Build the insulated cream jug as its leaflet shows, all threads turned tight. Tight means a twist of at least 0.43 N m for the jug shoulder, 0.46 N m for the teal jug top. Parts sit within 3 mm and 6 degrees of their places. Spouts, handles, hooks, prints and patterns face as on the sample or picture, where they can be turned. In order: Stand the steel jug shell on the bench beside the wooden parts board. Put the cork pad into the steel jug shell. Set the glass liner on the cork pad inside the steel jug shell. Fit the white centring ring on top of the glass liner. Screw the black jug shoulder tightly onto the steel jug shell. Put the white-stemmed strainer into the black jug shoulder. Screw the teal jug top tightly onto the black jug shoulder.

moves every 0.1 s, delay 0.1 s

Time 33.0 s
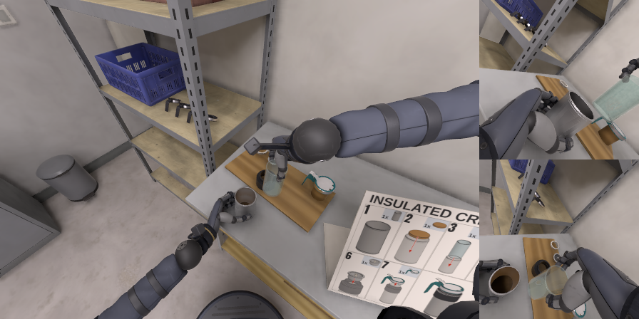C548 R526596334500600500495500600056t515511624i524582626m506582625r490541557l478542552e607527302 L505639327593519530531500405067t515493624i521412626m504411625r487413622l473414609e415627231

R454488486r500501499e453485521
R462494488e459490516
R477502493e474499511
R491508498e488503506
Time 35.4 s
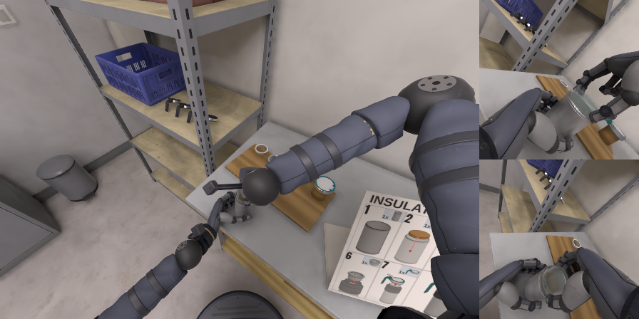C548 R507621328499600500495500600056t516511624i524582626m506582625r490542556l478542551e580539319 L505639327593519530531500405067t515493624i521412626m504411625r487413622l473414609e415627231

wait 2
R500500500t500508500i500496500m500496500
Rt500501500i500501500m500500501r500499500
Rt500499500i500502500m500502500
Rt500498500i500503500m500503500
Rt500497500i500504500m500504500
Rt500492500i500507500m500507500r500499502l500499501
Rt500491500i500509500m500508500r500499503l500500503
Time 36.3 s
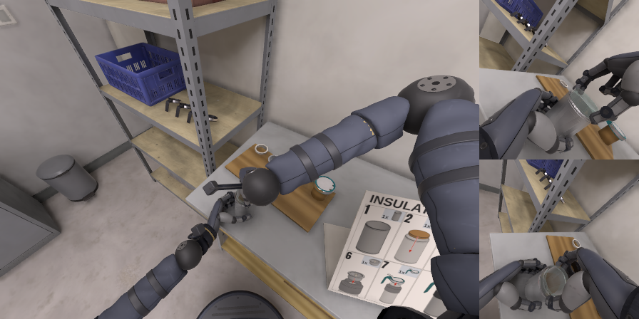C548 R507621328499600500495500600062t515508624i524585626m506585626r490542556l478542551e580539319 L505639327593519530531500405067t515493624i521412626m504411625r487413622l473414609e415627231

Rt500494500r500499507l500499504
hold
Rr500499504l501497504
R500496500r500500502l501498503
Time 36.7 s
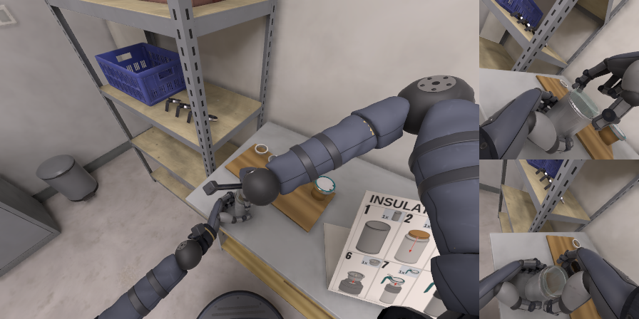C548 R507621328499600500495500600078t515500624i524593626m506593626r490540562l478541555e580539319 L505639327593519530531500405067t515493624i521412626m504411625r487413622l473414609e415627231

R500487501r500500502l501499503
R501479504r500500502
R503474509l500500502
R506478519l500500501
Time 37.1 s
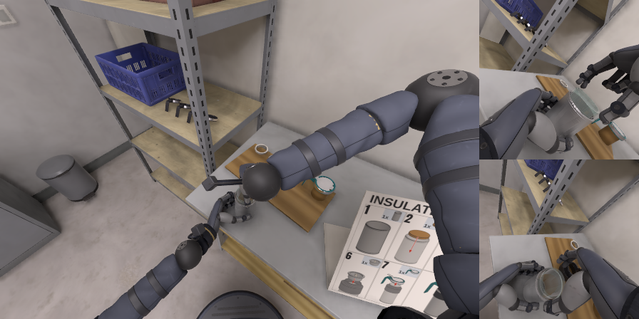C548 R507618328499600500495500600078t515500624i524594626m506593626r490540565l479539558e582536318 L505639327593519530531500405067t515493624i521412626m504411625r487413622l473414609e415627231

R508489530e513490493
R511502540
R513512548
R514518551
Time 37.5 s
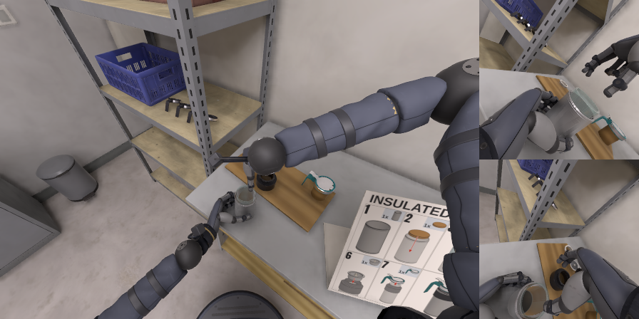C548 R510611341499600500495500600078t515500624i524594626m506593626r491540565l479539559e587532316 L505639327593519530531500405067t515493624i521412626m504411625r487413622l473414609e415627231

R514519551
R515519551
R515518551
R514518551
